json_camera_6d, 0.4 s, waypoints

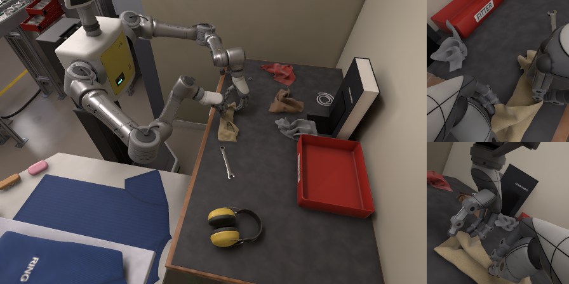R 40 -149 1187, 29 54 79, 95 -8 -30, 0, tips 17 44 135, 25 55 136, 7 51 136, -11 52 132. L 95 -199 1241, -37 49 79, -73 -68 8, 57, tips 13 -15 134, 25 -89 135, 7 -88 135, -11 -87 131. Base. Camera 1820, -1 -62 -78
{"right": {"position": [0.040, -0.149, 1.187], "rotation": [0.103, -0.836, 0.538, 0.950, -0.077, -0.302], "gripper": 0.000, "thumb": [0.017, 0.044, 0.135], "index": [0.025, 0.055, 0.136], "middle": [0.007, 0.051, 0.136], "ring": [-0.011, 0.052, 0.132]}, "left": {"position": [0.095, -0.199, 1.241], "rotation": [-0.582, 0.546, -0.603, -0.726, -0.683, 0.082], "gripper": 0.057, "thumb": [0.013, -0.015, 0.134], "index": [0.025, -0.089, 0.135], "middle": [0.007, -0.088, 0.135], "ring": [-0.011, -0.087, 0.131]}, "base": [0.000, 0.000, 0.000]}

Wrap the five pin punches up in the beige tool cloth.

{"right": {"position": [0.040, -0.150, 1.187], "rotation": [0.104, -0.836, 0.538, 0.950, -0.077, -0.302], "gripper": 0.000, "thumb": [0.019, 0.063, 0.127], "index": [0.022, 0.042, 0.131], "middle": [0.006, 0.045, 0.133], "ring": [-0.011, 0.052, 0.132]}, "left": {"position": [0.095, -0.204, 1.234], "rotation": [-0.586, 0.544, -0.600, -0.735, -0.669, 0.111], "gripper": 0.045, "thumb": [0.014, -0.021, 0.134], "index": [0.025, -0.081, 0.135], "middle": [0.007, -0.080, 0.135], "ring": [-0.011, -0.080, 0.131]}, "base": [-0.001, 0.001, 0.000]}
